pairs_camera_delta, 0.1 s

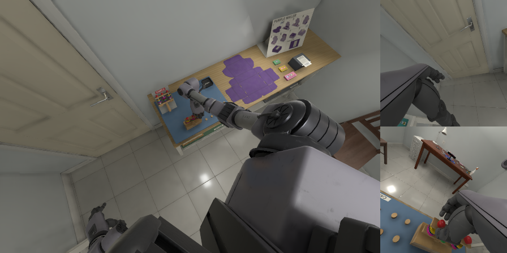R 62 -96 954, 0 32 95, 38 88 -29, 28, tips 15 26 124, 22 68 125, 5 68 125, -11 40 66, -27 38 59. L -346 392 603, 0 32 95, 86 49 -16, 96, tips 15 12 123, 26 -105 124, 5 -106 125, -16 -106 122, -40 -102 103. Base. Camera 1861, 0 -32 -95

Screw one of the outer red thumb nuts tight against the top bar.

R: position x=-1 y=+0 z=+0 rotation rx=+0.0 ry=-0.5 rz=-1.4 grip=-1 thumb thumb_x=+0 thumb_y=+1 thumb_z=+0 index index_x=+0 index_y=+0 index_z=+0 middle middle_x=+0 middle_y=-1 middle_z=+0 ring ring_x=+0 ring_y=+0 ring_z=+0 little little_x=+0 little_y=+0 little_z=+0 | L: position x=+0 y=+0 z=+0 | base forward=+0 left=+0 turn_left=+0.0
